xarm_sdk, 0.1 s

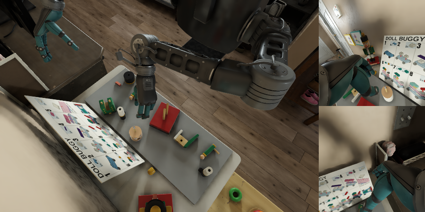R 596 -246 345, 13 58 -80, 76 -58 -30, 96, tips 15 -12 123, 21 106 124, 4 106 125, -13 107 122. L 531 53 224, 26 -9 -96, -50 -86 -5, 37, tips 15 -21 124, 24 -73 125, 6 -73 125, -10 -40 66. Base. Camera 716 308 817, -36 -31 -88, -67 74 2
right.set_servo_cartesian([595.9, -245.7, 345.0, -159.6, -31.0, 41.7])
right.set_gripper_position(850)
right.move_thumb(14.9, -12.0, 123.1)
right.move_index(21.1, 105.6, 124.2)
right.move_middle(3.9, 106.3, 125.3)
right.move_ring(-12.6, 106.7, 121.6)
left.set_servo_cartesian([530.9, 53.5, 223.8, -176.8, -16.0, -31.0])
left.set_gripper_position(329)
left.move_thumb(15.1, -20.9, 124.2)
left.move_index(23.6, -72.9, 125.2)
left.move_middle(6.3, -73.3, 125.0)
left.move_ring(-9.8, -40.0, 65.5)
base.move(0.0, 0.0, 0.0)

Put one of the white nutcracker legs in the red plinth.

right.set_servo_cartesian([595.8, -245.8, 345.3, -159.6, -31.1, 41.6])
left.set_servo_cartesian([536.3, 9.4, 196.3, -177.1, -10.4, -31.9])
left.set_gripper_position(348)
left.move_thumb(15.2, -19.1, 124.1)
left.move_index(23.4, -74.6, 125.1)
left.move_middle(6.0, -74.1, 124.9)
left.move_ring(-9.8, -40.3, 66.4)
